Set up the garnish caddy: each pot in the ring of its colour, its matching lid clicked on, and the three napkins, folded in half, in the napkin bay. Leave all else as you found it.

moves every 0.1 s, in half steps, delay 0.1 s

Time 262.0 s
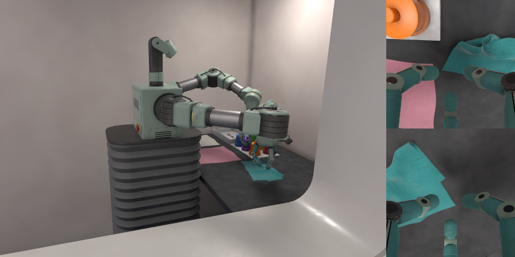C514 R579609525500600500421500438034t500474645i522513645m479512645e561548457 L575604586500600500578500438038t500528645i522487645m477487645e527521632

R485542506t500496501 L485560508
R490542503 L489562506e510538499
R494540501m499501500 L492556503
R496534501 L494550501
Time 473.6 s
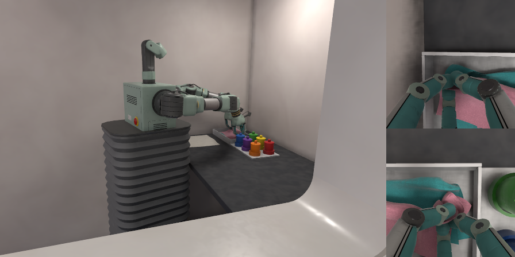C514 R584617677536592515483523404005t500499644i487508642m485497639e545552599 L574615727523590536573508432000t500508648i500498647m492492648e492547690

hold
R499494496 L497494496
R501490496 L497492496502500498500
R502486498502500498500 L497488496
R504482497 L497484496
R506478497501500496500 L499480496501500496500
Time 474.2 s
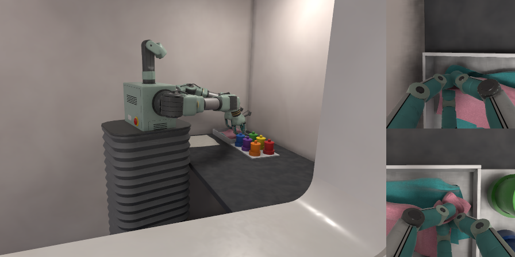C514 R584616677536592516483523404005t500499644i487508642m485497639e545552599 L574615727524590536573508432000t500508648i500498647m492492648e491546691

R508474497 L502476498
R510470499501500496500 L502472498501500496500
R512468500503500495500 L504470497501500496500
R512466500 L504468497501500496500
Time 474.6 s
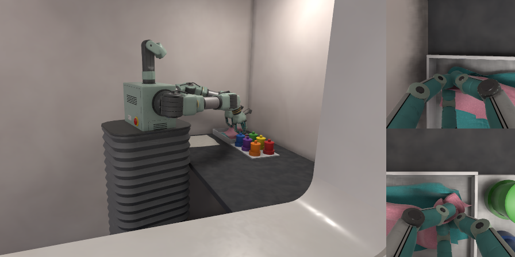C514 R586612677538591516484524404005t500499644i487508642m485497639e545550600 L575611727526589536573507432000t500508648i500498647m492492648e491545691

R512466500503500495500 L504468497503500493500
R512464498 L504466497
R512464500503500495500 L504468499501500496500
R514464500503500495500 L504468499501500496500
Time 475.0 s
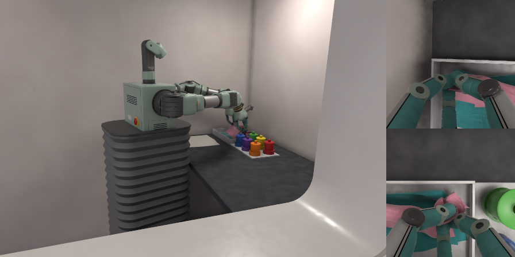C514 R588607678540590517484525405005t500499644i487508641m485497639e545547600 L576606728528588537573505432000t500507648i500498647m492492648e490542692

R514466500503500495500 L504468497501500496500
R514464498 L504466497501500496500
R512464498501500496500 L504466497501500496500
R512464498501500496500 L504468497501500496500
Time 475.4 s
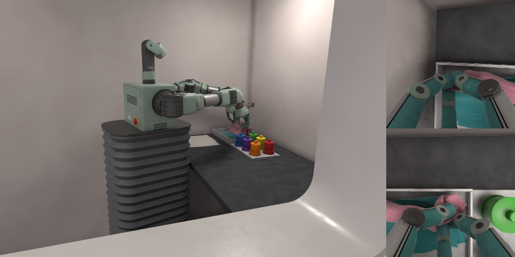C514 R591601679542589518485527405005t500499644i487508641m485497639e545544600 L578602728530587538573504432000t500507648i500498647m492492648e490540692

R512466498501500496500 L506468497501500496500
R514468498503500495500 L506470497501498496500
R512470498503500495500 L504472497
R510474497 L502478498
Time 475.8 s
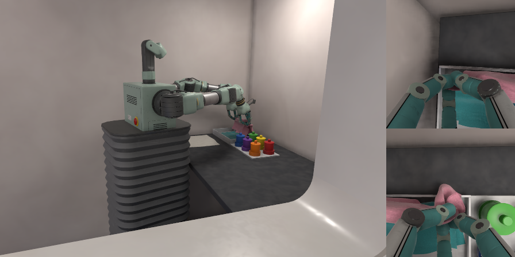C514 R594596680544587519485528405005t500499644i487508641m485497639e544542601 L579597728532587538574503432000t500507648i500498647m492492648e490537691

R508478497 L501480496502500498500
R503482495500500498500 L499484496
R501486496 L499486496
L497492496500500498500
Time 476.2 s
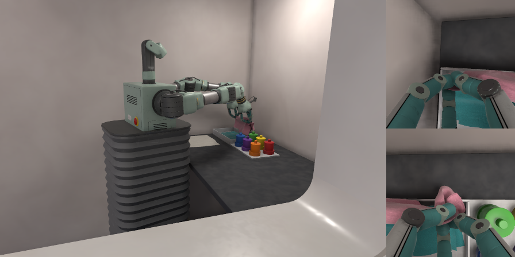C514 R595593680546587519485529405005t500499644i487508641m485497639e543540602 L580594728533586539574502433000t500507648i500498647m492492648e491536690

L497494496
hold
hold
hold
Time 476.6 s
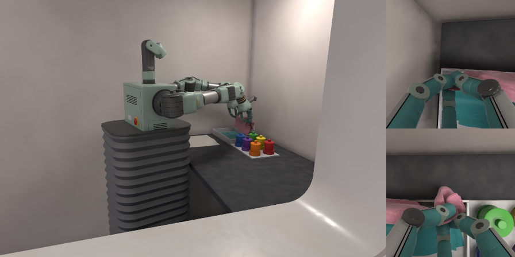C514 R596593680546587519486529405005t500499644i487508641m485497639e543540602 L580594728533586538574501433000t500507648i500498647m492492648e491536690

hold
hold
R497496492
hold
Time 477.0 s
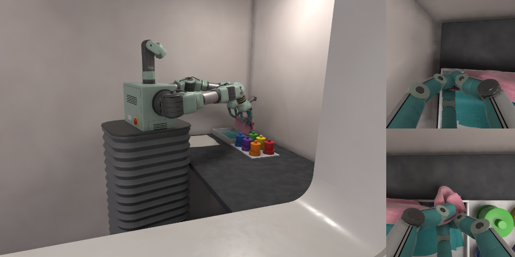C514 R596593680546587519486529405005t500499644i487508641m485497639e543540602 L580594729533586538574501433000t500507648i500498647m492492648e491536690

R497496492
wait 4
R497498494 L495498495
R497502492502500500500 L495502495
R497506492 L495506495
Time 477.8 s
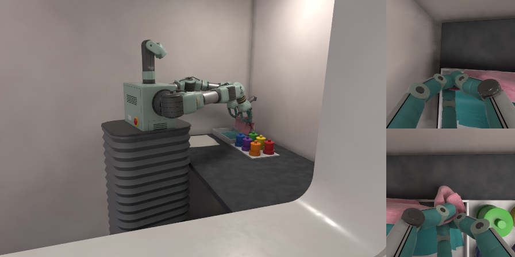C514 R595593680546587519486529405005t500499644i487508641m485497639e543540602 L580594728533586538574501433000t500508648i500498647m492492648e491536690

R497508492 L495510495
R497512492 L497514494
R497516492 L495518495
R495520491 L495522495500500502500
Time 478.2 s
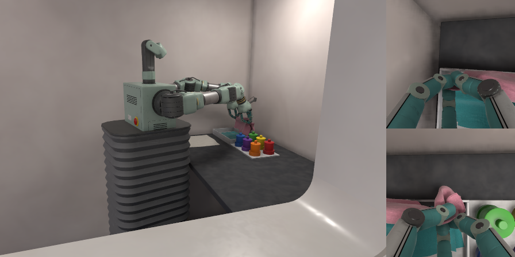C514 R595594680546586520486529405005t500499644i487508641m485497639e544541601 L580596728533586538574501433000t500508648i500498647m492492648e491537691

R493522491 L493524493
R491522491500500502500 L491526493500500502500
R488522490501500504500 L489526492501500504500
R484522490499500504500 L485524492499500504500
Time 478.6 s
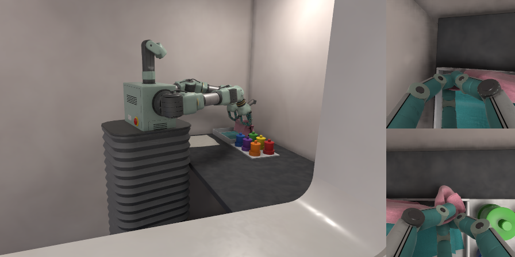C514 R595598679546587520485529405005t500499644i487508641m485497639e545543600 L580600728533586538574502433000t500508648i500498647m492492648e491539690

R480522489499500506500 L485522492499500506500
R478522489499500506500 L483520492499500506500
R478520489499500506500 L480520491499500506500
R478518489497500507500 L480518491499500508500
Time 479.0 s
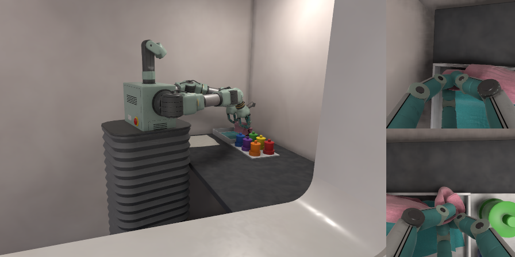C514 R592602678543588519485528405005t500499644i487508641m485497639e546545599 L578605727530588538574504433000t500508648i500498647m492492648e491541691

R476518489497498508500 L478516491497500508500
R474518490497498508500 L478516491497500508500
R474516488497500508500 L476516489497500508500
R474516488497500508500 L476516489497500508500
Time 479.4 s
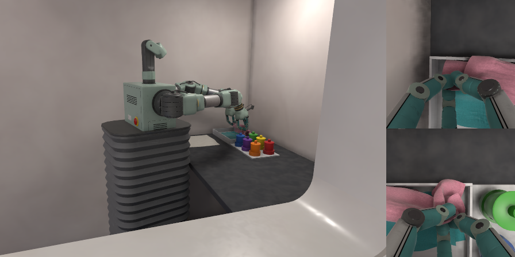C514 R589606677539590518484526405005t500499644i487508641m485497639e546546598 L575608726526589537574506433000t500508648i500498647m492492648e491542691

R474514488498500510500 L474514490498500510500
R474514490498500510500 L474514490498500510500
R474514490498500510500 L474514490498500510500
R474514488498500510500 L474512490498500510500
